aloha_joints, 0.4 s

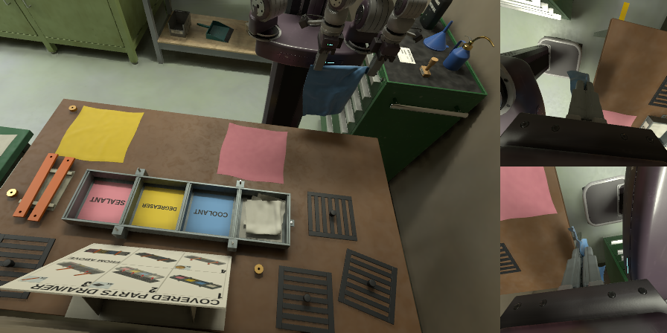R joints -49 -6 21 124 0 40 -40, 231 12 265, 1 0 -100, -100 0 -1, 7. L joints 6 -19 16 145 0 37 -95, 225 206 263, 0 0 -100, 100 1 0, 3. Torso joints 807. Base. Camera 1028 -207 812, -53 2 -85, -9 99 8
[0.097, -0.331, 0.287, 2.534, -0.003, 0.652, -1.660, 0.03, -0.862, -0.097, 0.373, 2.160, -0.004, 0.700, -0.705, 0.07, 0.807, 0.000, 0.000, 0.000]

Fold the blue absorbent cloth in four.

[0.097, -0.330, 0.287, 2.533, -0.003, 0.652, -1.660, 0.02, -0.861, -0.097, 0.373, 2.159, -0.004, 0.700, -0.706, 0.05, 0.807, 0.000, 0.000, 0.000]
